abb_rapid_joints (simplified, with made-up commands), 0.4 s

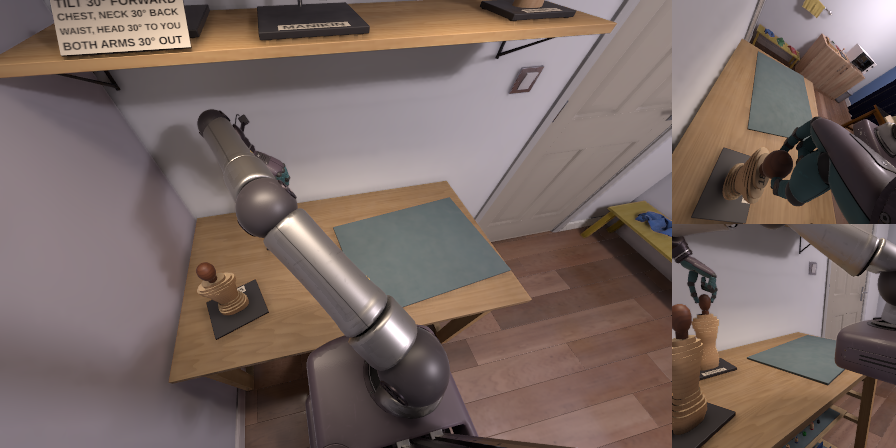R joints -37 64 -31 35 -2 108 125, 619 200 264, 1 0 -100, -31 -95 0, 19, tips 12 23 124, 17 70 125, 6 45 63, -10 43 56, -22 42 51. Torso joints 686. Base. Camera 16 140 805, 61 -13 -79, -21 -98 0
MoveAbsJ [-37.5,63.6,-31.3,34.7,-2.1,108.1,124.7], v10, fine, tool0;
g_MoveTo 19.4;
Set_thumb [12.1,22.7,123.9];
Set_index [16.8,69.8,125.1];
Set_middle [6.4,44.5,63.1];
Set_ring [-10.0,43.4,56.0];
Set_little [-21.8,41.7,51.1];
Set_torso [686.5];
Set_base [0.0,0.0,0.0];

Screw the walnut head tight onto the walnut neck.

MoveAbsJ [-34.8,66.5,-30.8,28.6,0.8,113.8,130.3], v80, fine, tool0;
g_MoveTo 4.2;
Set_thumb [24.1,42.7,118.9];
Set_index [17.3,51.2,119.5];
Set_middle [6.4,44.5,63.0];
Set_ring [-10.1,43.6,55.6];
Set_little [-21.4,41.7,51.2];
Set_base [-0.1,-0.1,0.0];
